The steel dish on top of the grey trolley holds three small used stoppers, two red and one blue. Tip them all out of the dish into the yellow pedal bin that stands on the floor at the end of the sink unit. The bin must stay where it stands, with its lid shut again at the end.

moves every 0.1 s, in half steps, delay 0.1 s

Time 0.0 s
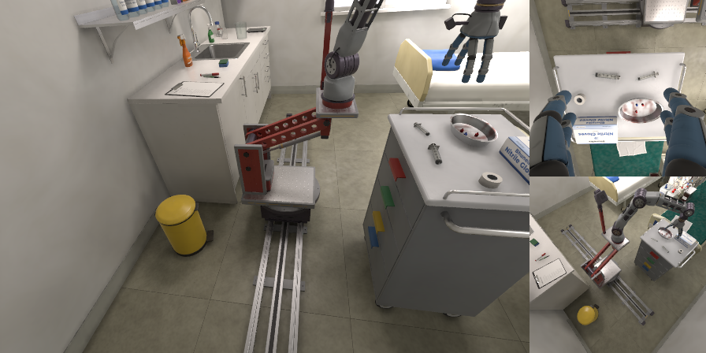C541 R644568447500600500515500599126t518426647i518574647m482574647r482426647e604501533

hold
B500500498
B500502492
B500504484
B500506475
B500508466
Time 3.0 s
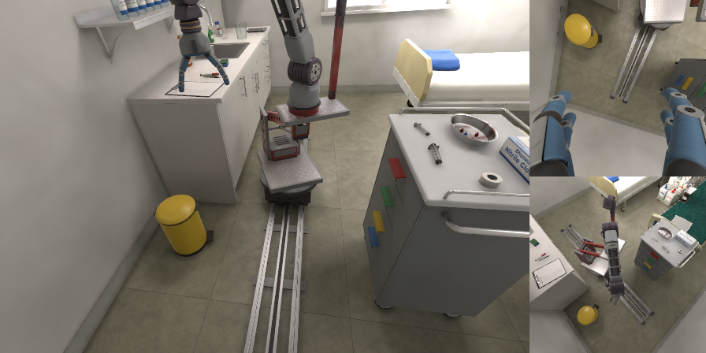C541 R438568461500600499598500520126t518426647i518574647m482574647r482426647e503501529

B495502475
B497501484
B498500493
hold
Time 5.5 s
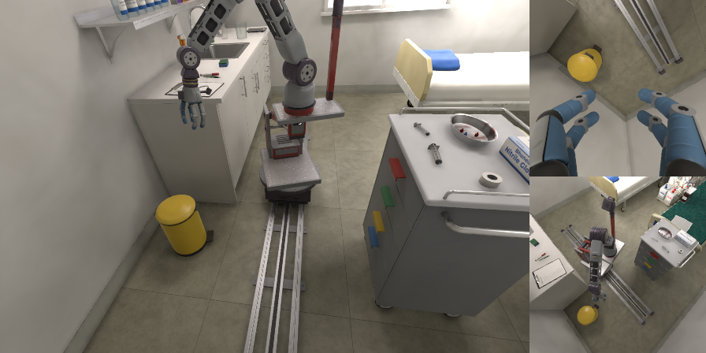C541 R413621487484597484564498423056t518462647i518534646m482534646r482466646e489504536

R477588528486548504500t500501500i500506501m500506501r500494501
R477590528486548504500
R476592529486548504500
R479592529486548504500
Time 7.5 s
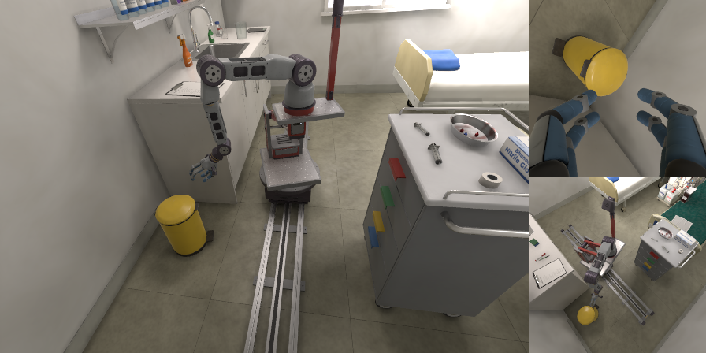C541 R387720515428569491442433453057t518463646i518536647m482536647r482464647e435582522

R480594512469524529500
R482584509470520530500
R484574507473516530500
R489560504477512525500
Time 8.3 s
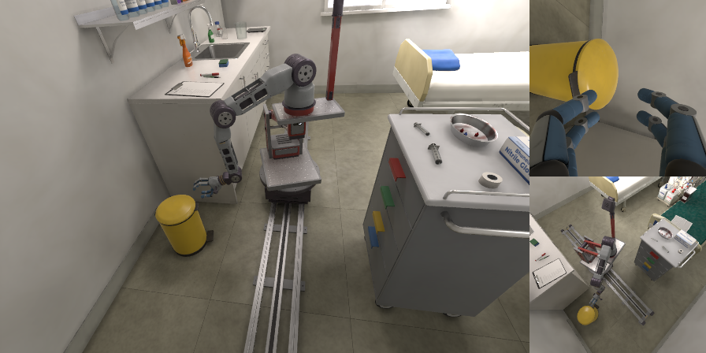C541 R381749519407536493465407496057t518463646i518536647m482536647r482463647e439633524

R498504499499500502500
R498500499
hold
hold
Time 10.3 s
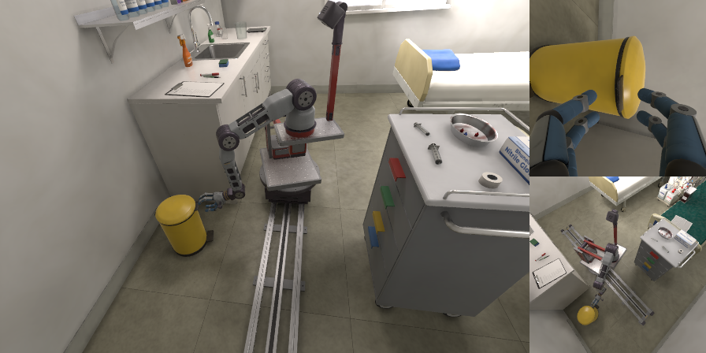C541 R381779519406534492466406497057t518463646i518536647m482536647r482463647e438664524

hold
hold
hold
R489500501
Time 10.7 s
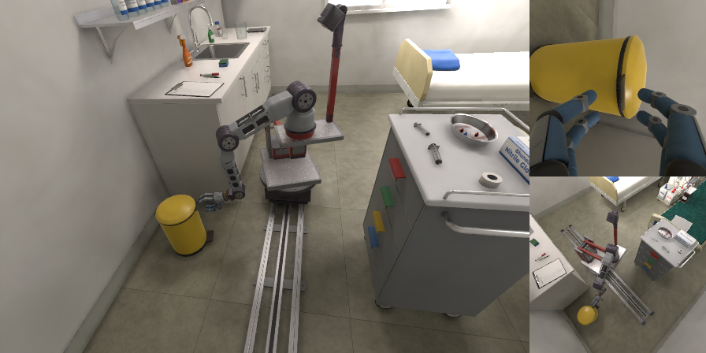C541 R381779519406534492466406497057t518463646i518536647m482536647r482463647e438663524

R474496500
R454494499500498500500
R443494497
R447492498
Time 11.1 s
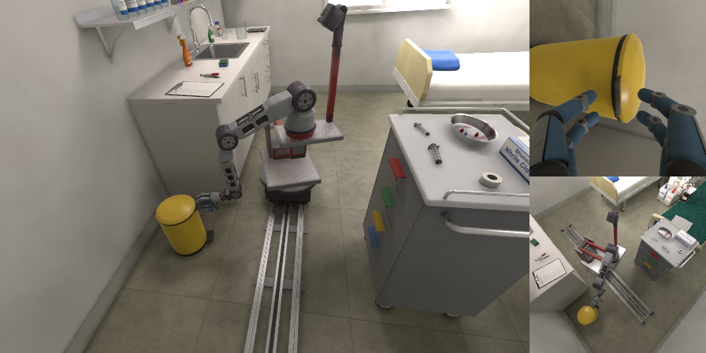C541 R374778519406534492466406497057t518463646i518536647m482536647r482463647e437663525

R458486497
R474474497
R486462499
R490444500500500497500
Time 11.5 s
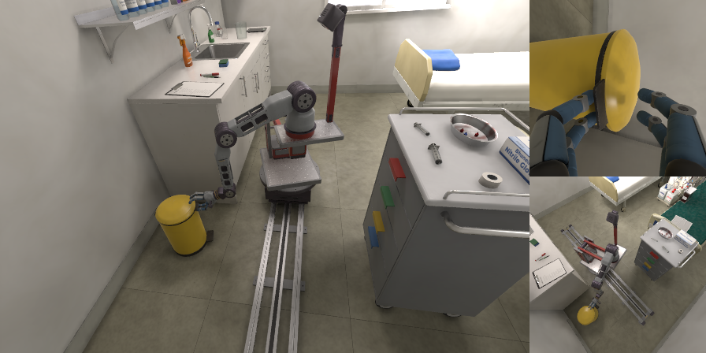C541 R367775518406534491466406497058t518463646i518536647m482536647r482463647e436660527

R486428499
R477408497500500497500
R471398497501500496500
R458390497501500496500
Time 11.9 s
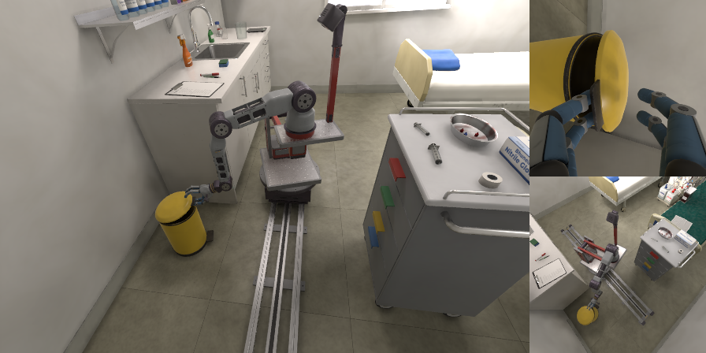C541 R363759518407536491464407497058t518462646i518536647m482536647r482462647e432645526

R450390495501500496500
R440394495499500494500t500502501
R431400493499500494500r500502500
R421408492501500496500
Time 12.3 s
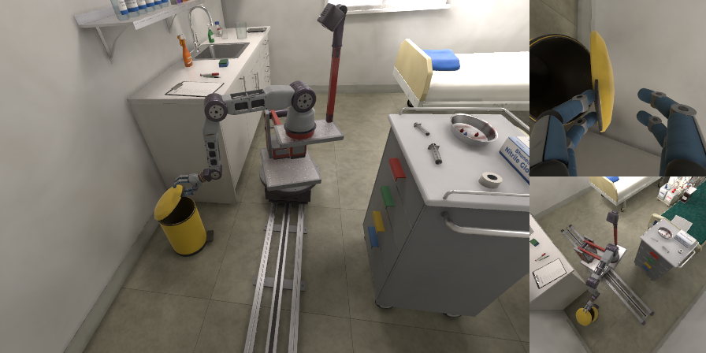C541 R353737517409540491460408496058t518462647i518536647m482536647r482462647e430622528

R414416492501500496500t500502500
R407424491501500496500r500502499
R401432491501500496500t500501499r500501499
R401444491501500496500
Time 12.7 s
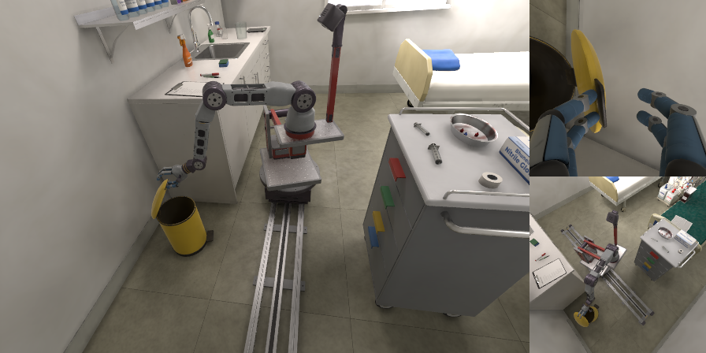C541 R335720515410543491457410496057t518464647i518536647m482536647r482463646e431609530

R404456491501500496500
R410468491501500496500t500499500r500501500
R418478492500500497500
R433486494500500497500
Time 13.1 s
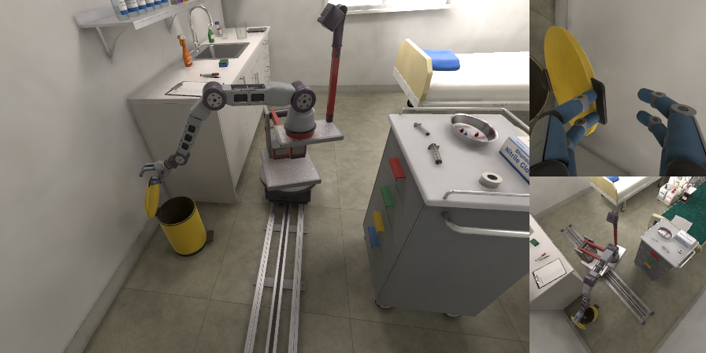C541 R313711513412546492454411495058t518463647i518536647m482536647r482463646e430612532

R445488494
R468492495500500497500
R495492496501500496500
R534486497502498491500
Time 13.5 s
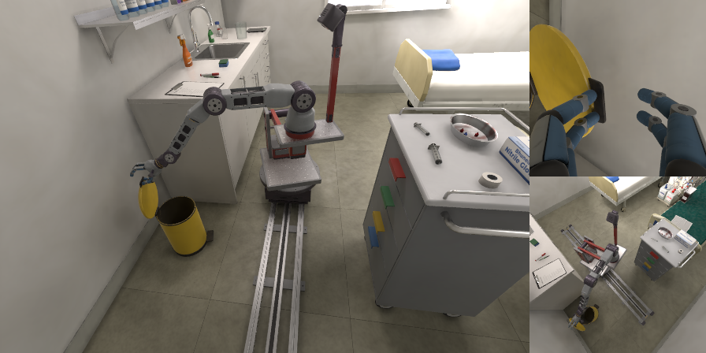C541 R306710512412548492453412496058t518463647i518536647m482536647r482463646e430617532

R568478493504496485500
R592468492504496483500
R603466491504496480500
R610464492504496480500
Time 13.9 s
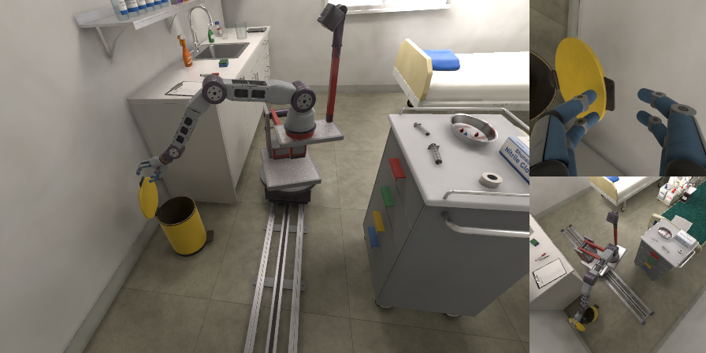C541 R321705511418556491444417492058t518463647i518536647m482536647r482463646e433602531

R610466492505496481500
R607466492504496483500
R599470493504496485500
R578476494503496487500
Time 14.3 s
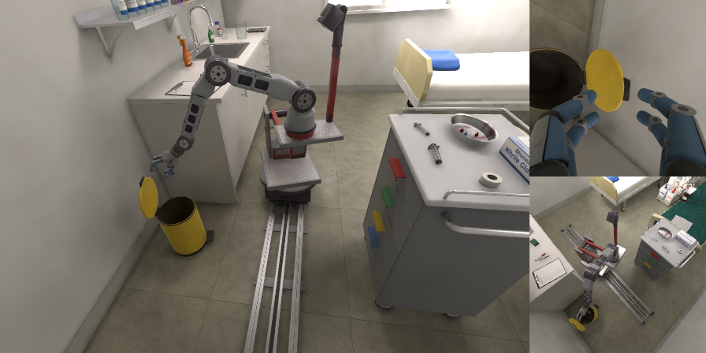C541 R345697509426567490434426488058t518463647i518536647m482536647r482463646e443577529

R551486495
R525492497501498496500
hold
hold
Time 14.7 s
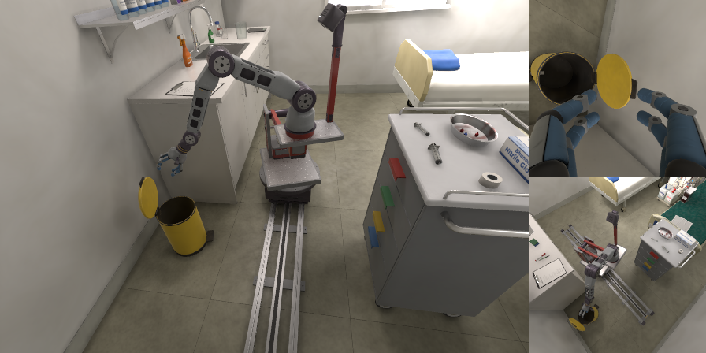C541 R352695508429570490432428486058t518463647i518536647m482536647r482463646e446573529

hold
R508494496t500497500i500504500m500504500r500496501
R518488491501498496500t500493500i500507500m500507500r500493501
R534476484501494493500t500490500i500510500m500510500r500490500
R546468478502490491500t500489500i500511500m500511500r500489500
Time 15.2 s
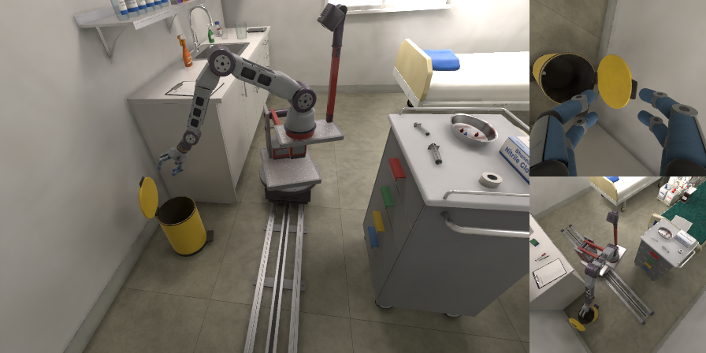C541 R354694507430570490431429485064t518460647i518540647m482540647r482460647e447571528

R564454470502488488500t500489500i500512500m500512500r500489500
R579444461503486487500t500489500i500512500m500512500r500489500
R592434457503482484500t500489500i500511500m500511500r500489500
R602432454504480483500t500490500i500511500m500511500r500488500
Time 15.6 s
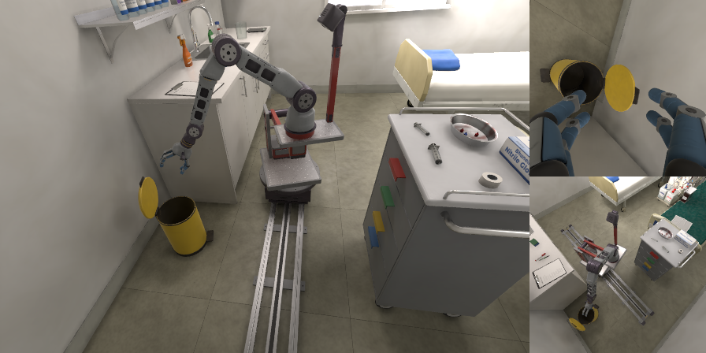C541 R366686501436575485428434479092t518446647i518554647m482554647r482447647e456559527

R605428454505480484500t500490500i500511500m500511500r500488500
R609430452504478485500t500491500i500511499m500511499r500489499
R608430454504478485500t500493500i500509499m500509499r500491499
R609430455505476488500t500494500i500506500m500506500
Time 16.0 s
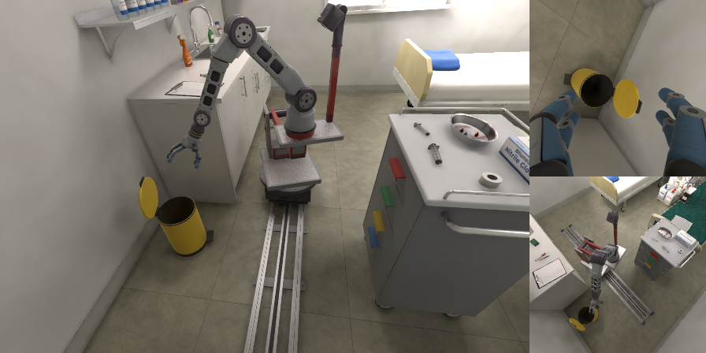C541 R388672492447582479425443466120t518432647i518568647m482568647r482432647e473544527

R610430453506476489500i500503500m500503500r500497500
R612432455505476491500
R611432456505474491500
R614434456506472492500
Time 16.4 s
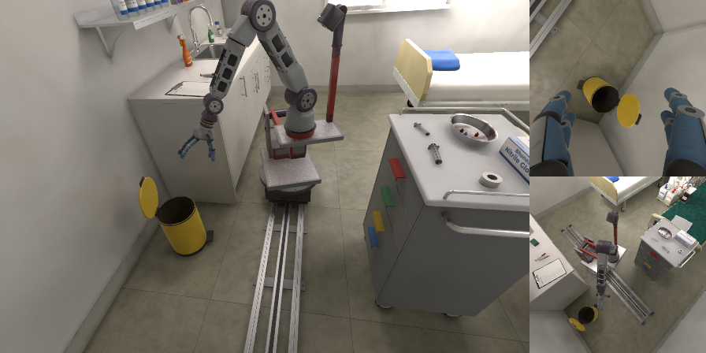C541 R411658483457586474428450452126t518426647i518574647m482574647r482426646e492532530

R615436457505472494500
R615436460505472494500
R617438461504470495500
R619440463505468497500
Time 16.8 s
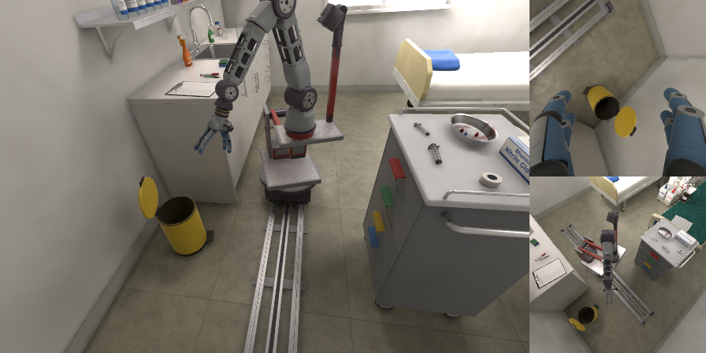C541 R435644474466589470437455437126t518426647i518574647m482574647r482426646e511525536

R620442464507466498500
R622444465507466498500
R623446466504464498500
R623448466504462498500
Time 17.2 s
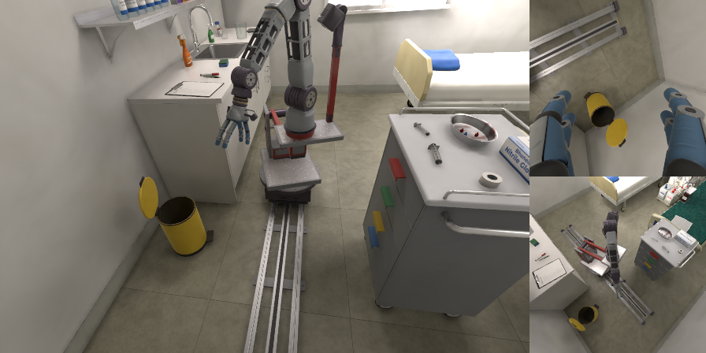C541 R459633467474591468453459422126t518426647i518574647m482574647r482426646e527521546

R625452468506460499500
R625454471506460499500
R628456473507458501500
R630460474507456501500
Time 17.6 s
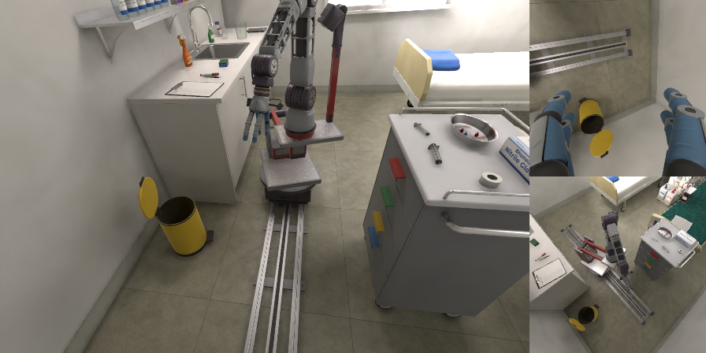C541 R488622460483592465479462410126t518426647i518574647m482574647r482426646e536521559

R632464474507456501500
R631466476509456502500
R633470477510454500500
R634472478512454502500
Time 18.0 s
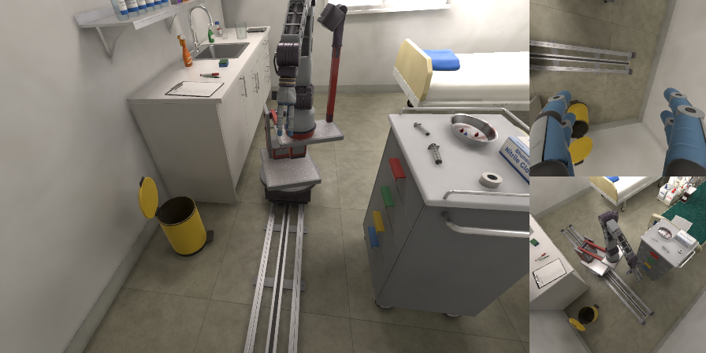C541 R515614456492594467508468406126t518426647i518574647m482574647r482426646e535521563

R636476482513454503500
R638480483512456505500
R639484485512456505500
R641488486513456506500
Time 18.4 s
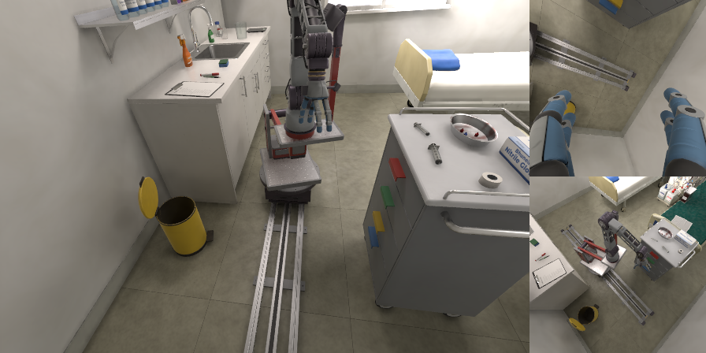C541 R540610453497596473534476409126t518426647i518574647m482574647r482426646e533521559

R641492489515458507500
R641496492514460509500
R642498494512462507500
R643500496511464509500
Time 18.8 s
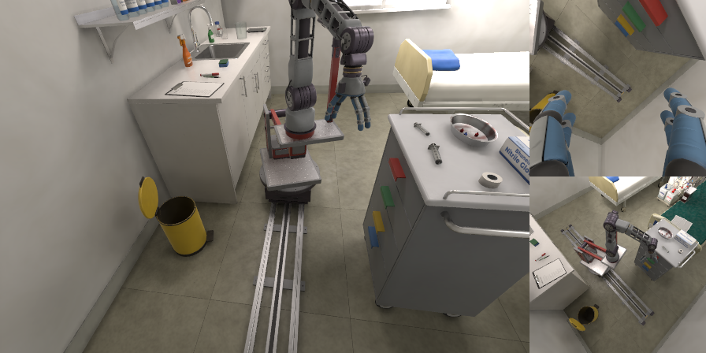C541 R571608452497599483563489423126t518426647i518574647m482574647r482426646e538521544

R642500497508466509500
R641500502508466509500
R640500506506468508500
R641502507505472507500
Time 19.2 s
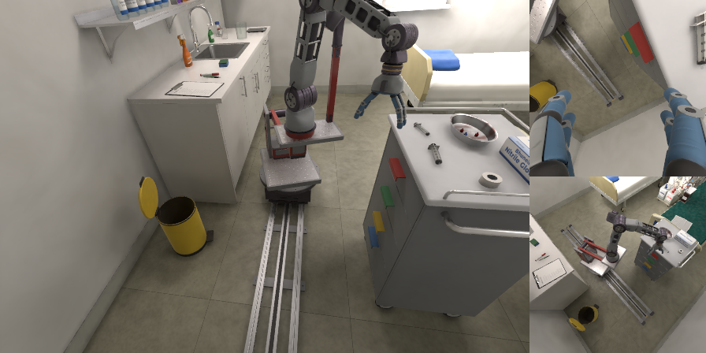C541 R600608452493599488580498441126t518426647i518574647m482574647r482426646e551525531

R639502510502474507500
R638502512501476506500
R638504515499476504500
R637506516499478504500
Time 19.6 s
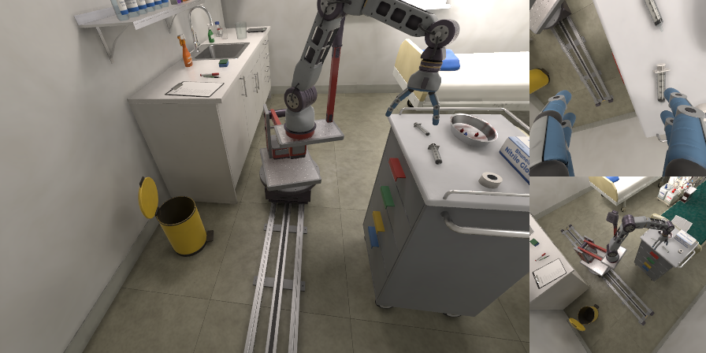C541 R625608454490599488589503454126t518426647i518574647m482574647r482426646e563529525

R637510519499480502500
R636514521497480500500
R633518524496482499500
R632522525496482499500
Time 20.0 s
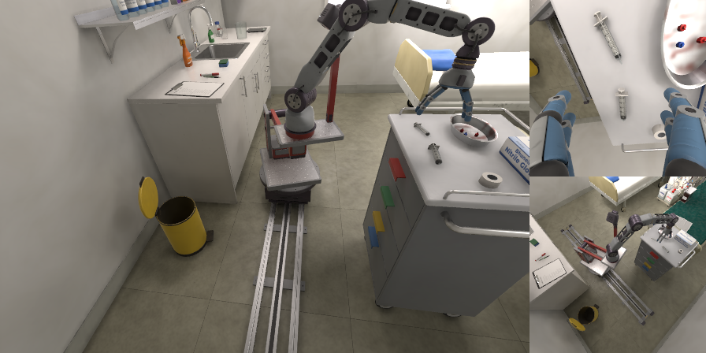C541 R653610457490598486595505468126t518426647i518574647m482574647r482426646e582539519

R622522525495486496500
R610522523497488495500
R590518519497490495500
R573518516497492495500
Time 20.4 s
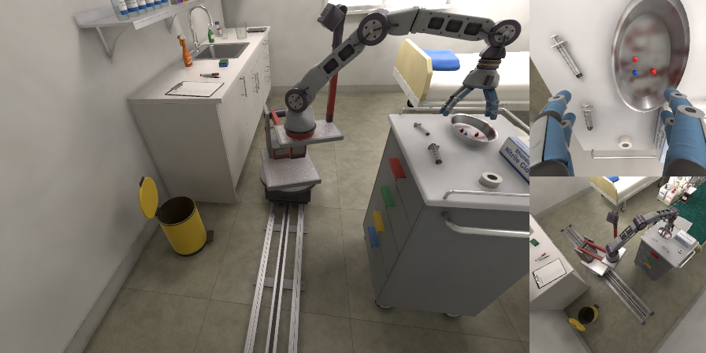C541 R681615463493598482598503479126t518426647i518574647m482574647r482426646e603555518

R550510512497494495500
R532508508
R516502503498498499500
R506502499
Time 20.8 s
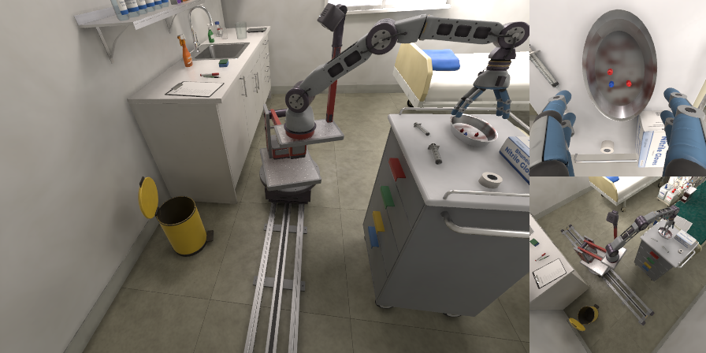C541 R690617465496598480598500483126t518426647i518574647m482574647r482426646e607559518

hold
hold
hold
Rt500495498i500505498m500505498r500496498
Rt500486492i500514493m500514493r500486493
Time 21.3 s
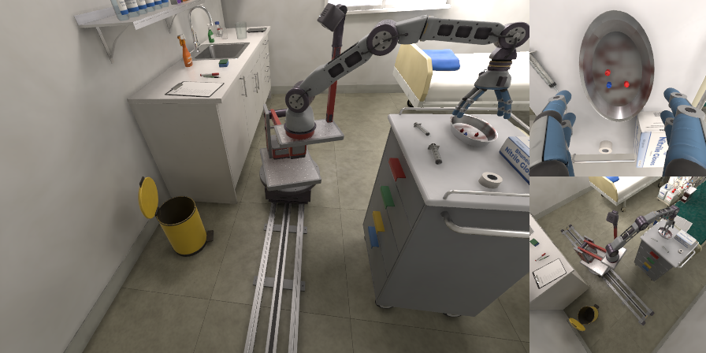C541 R691617465496598479599500483126t518426647i518574647m482574647r482426646e608560518

Rt500479485i500523486m500523486r500477486
Rt500479483i500523484m500523484r500477484
hold
hold
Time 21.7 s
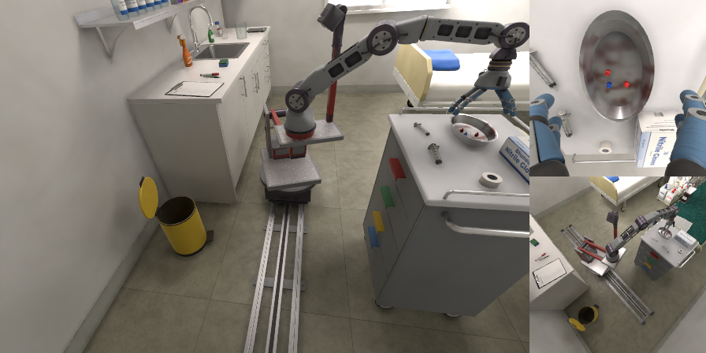C541 R691617465496598479599500483126t518405633i518595635m482595635r482405635e608560518

hold
hold
R500508500t500502501i500498501m500498501r500502501
R499520502500498500500t500505505i500494504m500494504r500506504
R497534503t500508507i500491505m500491505r500509505
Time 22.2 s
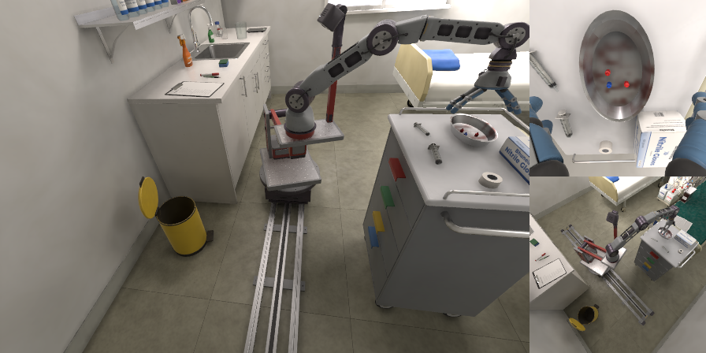C541 R691618465496598479599500483126t518400628i518599631m482599631r482402631e608559518

R499544504500498500500t500510508i500489507m500489507r500511507
R501554506i500495503m500495503r500505503
R502556504500498500500t500505504i500496503m500496503r500504503
R500548503t500504503i500496503m500496503r500503502
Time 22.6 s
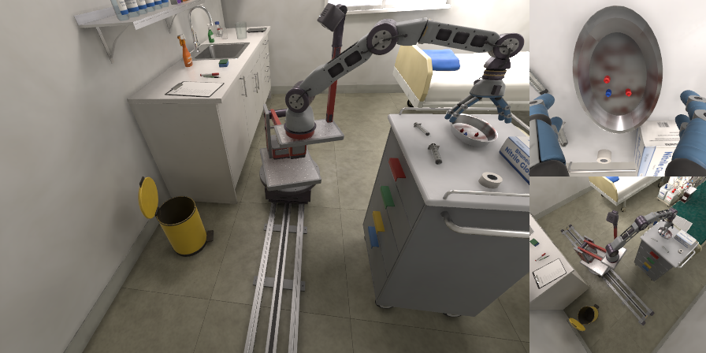C541 R691626466496598479599500484126t518410636i518590636m482590636r482411637e607559518

R500536500t500503501i500493504m500493504r500507504
R500522500t500514506i500476510m500476510r500524510
R500512500t500501500i500497501m500497501r500502501
R500504500t500508504i500487505m500487505r500512505
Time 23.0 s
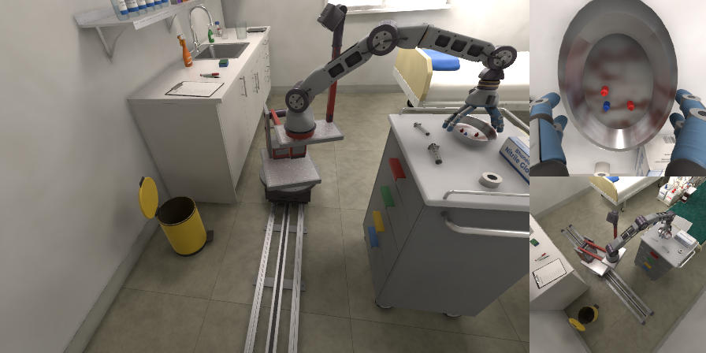C541 R691634466497598479599500485126t518417640i518580642m482580642r482420642e608560518

Rt500498501i500508498m500507498r500492498
Rt500495499i500509496m500509496r500491496
Rt500493497i500512494m500511495r500489494
Ri500506496r500494496
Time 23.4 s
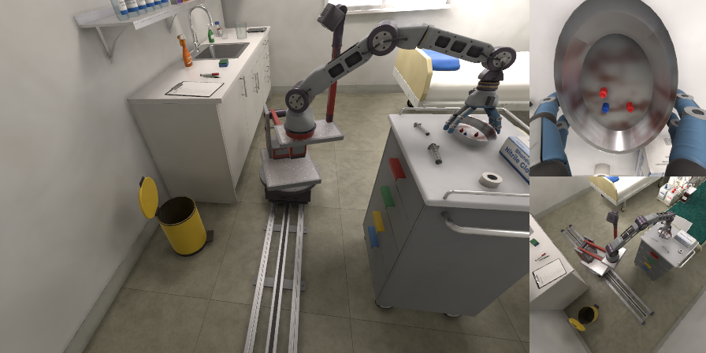C541 R691635466497598479599500485126t518418642i518581642m482580643r482420643e608560518

Ri500502499
hold
Rt500507504i500499501m500499501r500501501
Rt500511506i500495503m500495503r500505503
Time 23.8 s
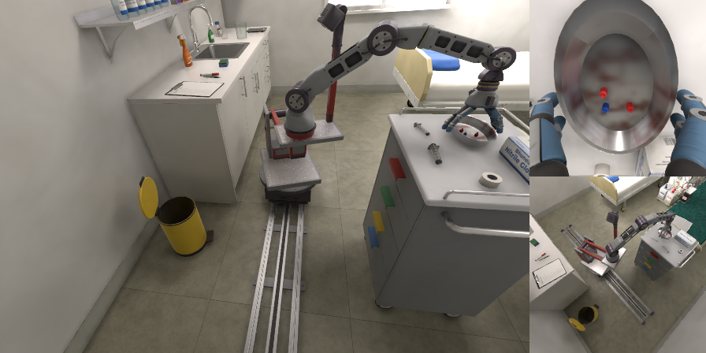C541 R691635466497598479599500485126t518414640i518586639m482585640r482414639e608560518

Rt500512506i500492505m500492505r500508505
Rt500509503i500490506m500490506r500511506
Rt500494497i500489505m500489504r500511505
Ri500501500m500489503r500510503
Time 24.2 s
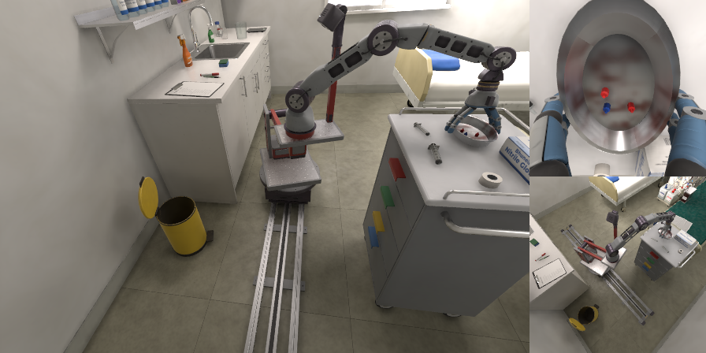C541 R691634466497598479599500485126t518427646i518579644m482577645r482423644e608560518

Rm500502499
Rt500504502i500493503m500491504r500511504
Rt500511504i500481506m500481506r500519506
Rt500515505i500474507m500472507r500526506
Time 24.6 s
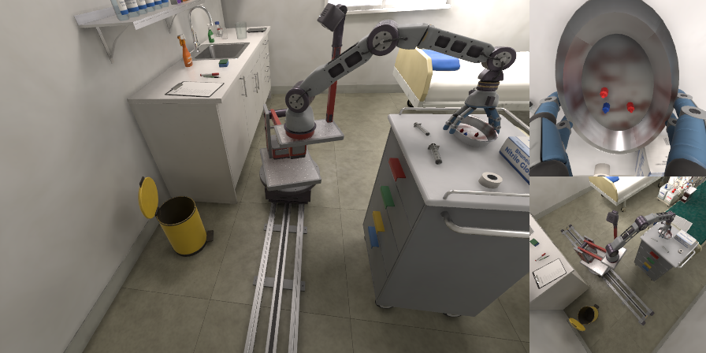C541 R691634466497598479599500485126t518421644i518578645m482574646r482427646e608560518

Rr500527506
Rt500508503i500482505
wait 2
Ri500484505
R498500499
R498496499
R498480499
R500462500
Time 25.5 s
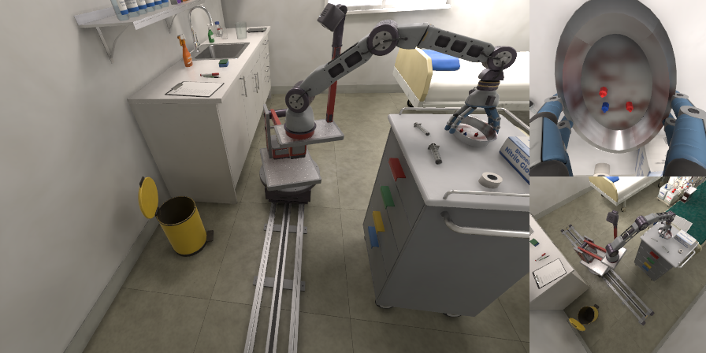C541 R691634466497598480599500485126t519425645i518572646m482571647r482427646e608560518

R500446500
R500440500
R501442498
R501450498
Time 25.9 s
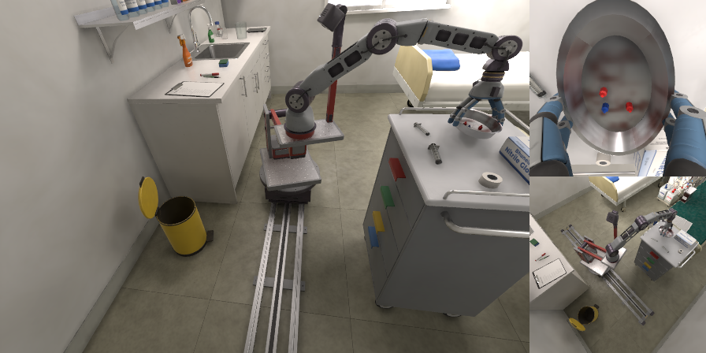C541 R691624466497598479599500485126t519426645i518571646m482571647r482427646e607559518

R500466500
R500478500
R500490500
hold
